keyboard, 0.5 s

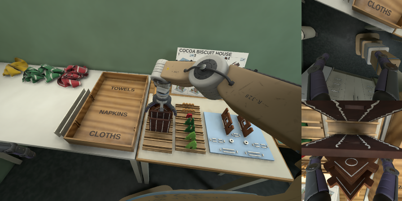R 56 605 434, 0 100 0, -99 0 13, 126, tips 0 -82 142, 0 82 142. L -389 360 104, 0 100 1, 97 0 26, 121, tips 0 69 146, 0 -69 147. Base. Camera 673, 0 76 65, 100 0 0

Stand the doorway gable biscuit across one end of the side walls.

R> r6 x9 thumb 0 14 4 index 0 -21 6 L> x1
